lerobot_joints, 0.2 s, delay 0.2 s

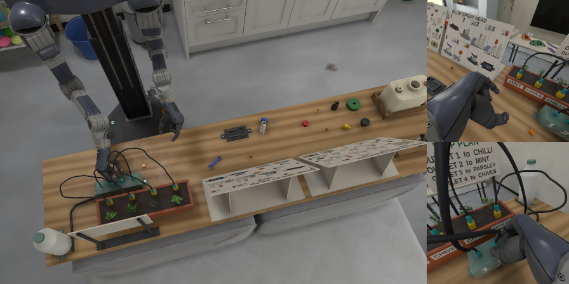R joints -21 13 -3 91 -26 -56 89, 576 -51 910, 48 47 -74, 70 -71 0, 5, tips 15 33 124, 16 62 126, 7 44 73, -10 40 65, -22 40 56. L joints -7 -10 6 124 -3 -58 63, 470 181 972, 51 -50 -71, -70 -71 0, 30, tips 15 -16 124, 15 -77 125, 6 -44 75, -10 -40 66, -22 -39 59. Torso joints 640. Base. Camera 1092 215 2206, -40 11 -91, 24 97 1
{"right_j1.pos": -20.7, "right_j2.pos": 12.9, "right_j3.pos": -3.3, "right_j4.pos": 90.9, "right_j5.pos": -26.0, "right_j6.pos": -56.3, "right_j7.pos": 89.4, "right_grip.pos": 6, "right_thumb_x.pos": 14.7, "right_thumb_y.pos": 32.7, "right_thumb_z.pos": 124.2, "right_index_x.pos": 15.8, "right_index_y.pos": 62.1, "right_index_z.pos": 125.7, "right_middle_x.pos": 6.5, "right_middle_y.pos": 44.2, "right_middle_z.pos": 73.2, "right_ring_x.pos": -9.8, "right_ring_y.pos": 40.4, "right_ring_z.pos": 64.8, "right_little_x.pos": -22.0, "right_little_y.pos": 40.2, "right_little_z.pos": 56.2, "left_j1.pos": -7.0, "left_j2.pos": -9.8, "left_j3.pos": 5.7, "left_j4.pos": 123.8, "left_j5.pos": -2.9, "left_j6.pos": -58.2, "left_j7.pos": 63.3, "left_grip.pos": 31, "left_thumb_x.pos": 15.0, "left_thumb_y.pos": -15.9, "left_thumb_z.pos": 124.5, "left_index_x.pos": 15.1, "left_index_y.pos": -77.3, "left_index_z.pos": 125.4, "left_middle_x.pos": 6.1, "left_middle_y.pos": -43.7, "left_middle_z.pos": 74.6, "left_ring_x.pos": -9.8, "left_ring_y.pos": -39.9, "left_ring_z.pos": 65.9, "left_little_x.pos": -21.7, "left_little_y.pos": -39.4, "left_little_z.pos": 59.4, "t1.pos": 640.5, "forward.pos": 0.0, "left.pos": 0.0, "turn_left.pos": 0.0}

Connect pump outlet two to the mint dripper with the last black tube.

{"right_j1.pos": -19.2, "right_j2.pos": 0.9, "right_j3.pos": -2.4, "right_j4.pos": 108.8, "right_j5.pos": -23.6, "right_j6.pos": -60.3, "right_j7.pos": 84.7, "right_grip.pos": 25, "right_thumb_x.pos": 14.8, "right_thumb_y.pos": 18.3, "right_thumb_z.pos": 124.1, "right_index_x.pos": 13.7, "right_index_y.pos": 80.0, "right_index_z.pos": 123.1, "right_middle_x.pos": 6.5, "right_middle_y.pos": 44.1, "right_middle_z.pos": 74.5, "right_ring_x.pos": -10.1, "right_ring_y.pos": 40.7, "right_ring_z.pos": 66.1, "right_little_x.pos": -22.0, "right_little_y.pos": 40.1, "right_little_z.pos": 58.6, "left_j1.pos": -7.2, "left_j2.pos": -10.6, "left_j3.pos": 5.4, "left_j4.pos": 124.5, "left_j5.pos": -3.4, "left_j6.pos": -58.0, "left_j7.pos": 63.7, "left_grip.pos": 31, "left_thumb_x.pos": 15.1, "left_thumb_y.pos": -15.5, "left_thumb_z.pos": 124.5, "left_index_x.pos": 14.7, "left_index_y.pos": -77.0, "left_index_z.pos": 125.3, "left_middle_x.pos": 6.0, "left_middle_y.pos": -43.6, "left_middle_z.pos": 74.0, "left_ring_x.pos": -9.9, "left_ring_y.pos": -39.9, "left_ring_z.pos": 65.9, "left_little_x.pos": -21.5, "left_little_y.pos": -39.3, "left_little_z.pos": 59.1, "t1.pos": 640.9, "forward.pos": 0.5, "left.pos": 0.3, "turn_left.pos": -0.1}
